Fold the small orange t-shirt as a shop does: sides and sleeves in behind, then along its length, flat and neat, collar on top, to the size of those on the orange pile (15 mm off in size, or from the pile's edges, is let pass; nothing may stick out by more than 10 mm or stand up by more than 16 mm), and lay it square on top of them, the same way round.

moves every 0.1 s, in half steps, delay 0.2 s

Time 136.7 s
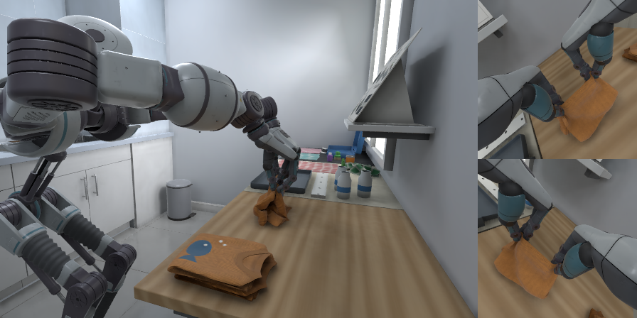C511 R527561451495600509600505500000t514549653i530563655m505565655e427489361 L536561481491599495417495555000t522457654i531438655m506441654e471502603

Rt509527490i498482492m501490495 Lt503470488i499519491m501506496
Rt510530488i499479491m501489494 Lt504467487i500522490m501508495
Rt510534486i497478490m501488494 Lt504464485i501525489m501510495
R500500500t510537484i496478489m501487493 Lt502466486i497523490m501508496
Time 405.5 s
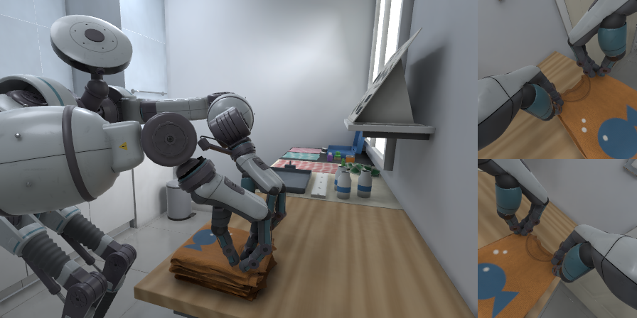C511 R499571367500600507600500499000t520546652i531567655m505565654e364529329 L510571399496600494418500557000t520449652i531435655m505437654e481503533

R500512500t501502501 L500512500t501493498i499507498m501503499
R500512500t501503500 L500512500t503481493i499515495m501507497
R500512500t501505500i500498499 L500512500t505470487i498522491m501510495
R500510500t501505500 L500510500t506469486i498523489m501509495
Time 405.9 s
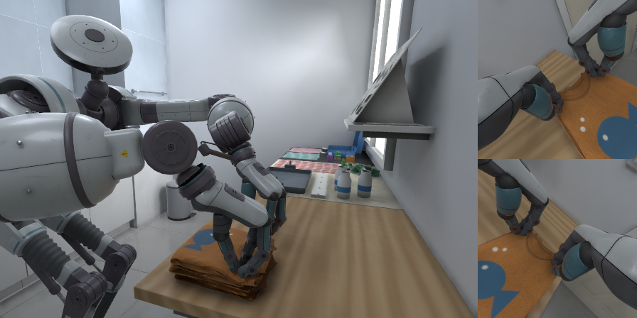C511 R500574367500600507600500499000t521547653i530563655m505561654e364530329 L511574399496600494418500557000t520449652i530436654m506437654e481505533

R500508500t501505500 L500508500
Rt500506500
Rt501509497i499495498m501497499
Rt503522491i498486494m501493497
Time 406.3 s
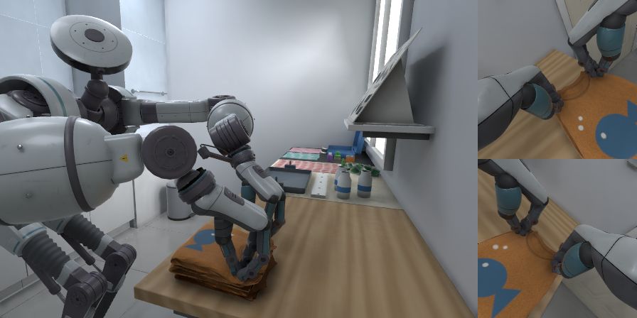C511 R499575367500600507600500499000t521549654i530563655m505561654e364530330 L510575399496600494418500557000t519446652i530437655m506439653e481506532

Rt505533485i498478490m501490495
Rt505534484i499476489m501490495
Ri499476489
hold
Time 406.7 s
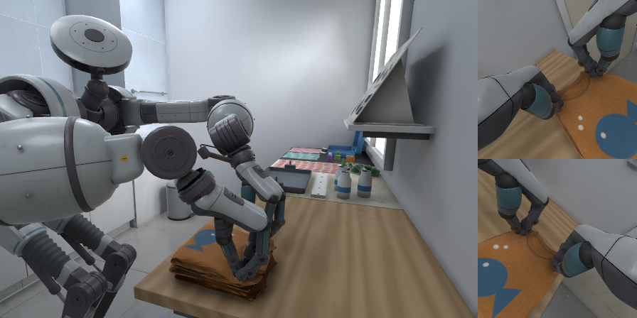C511 R499576367500600507600500499000t520552653i529563655m506558653e364530330 L510575399496600494418500557000t519446652i530437655m507439653e481506532

hold
R500500500m501492495 L502504501
R500496500 L502500501
R501492498 L502494501
R501490498 L500490500
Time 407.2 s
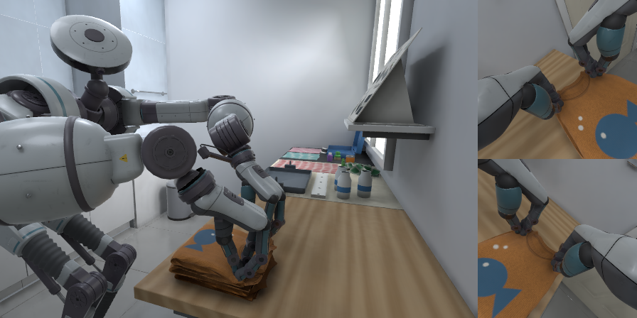C511 R499575367500600507600500499000t520553653i530562655m505557653e364530329 L510575399496600494418500557000t519446652i530437655m507439654e481506533

R500486500 L500486500e499488497
R499482502 L500482500e499486497
R499480502 L500480500e499484502
R499480502 L497480501
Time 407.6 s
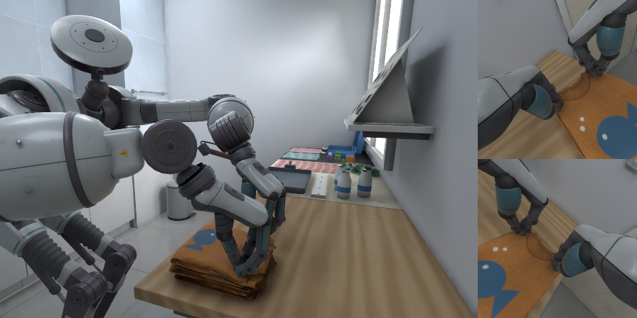C511 R500573367500600507600500499000t520553653i530562655m505557653e364530329 L511573399496600494418500557000t519446652i530437655m507438654e481505533

R496478502 L494480501
R491478503 L489478505
R479480505 L479478510t505478491i499516492m500506496
R469482510 L468482512
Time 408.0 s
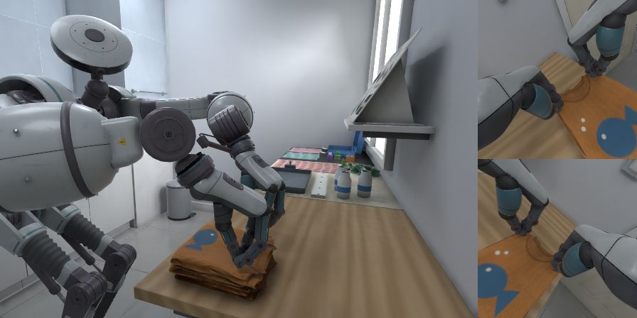C511 R499568367500600507600500499000t520553653i530562655m505557653e364529329 L510569399496600494418500557000t519446652i530437655m507438654e481502533

R465488512t502498501i499502500m501507502 L464490514t505477490
R468496512t501498500i500502500 L465496512t505476489i499518491e500488510
R470502511t501498500i500502500m500506501 L468502512t504482492i500514494m500505498e500490510
R472504510t500500499 L468504512t503489495i499509496m500503499e500492510
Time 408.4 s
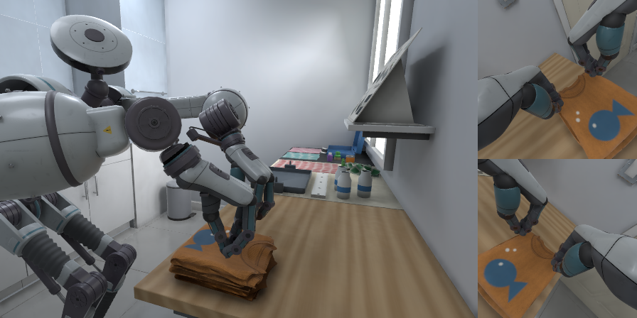C511 R492565369501600507600500499000t520552653i530564655m505560654e359526328 L503565402496600494418501557000t519445651i530436654m506438653e481500536

R472502510t501505498i500496498m500499499 L472504512t501497498i497503499m499500500
R474502509t501503499i500498499m500499500 L476502510t500504501i498499501m499498501
R478504507t501503499i500498499 L478502507t500503500i499499500
R483504503 L482504505
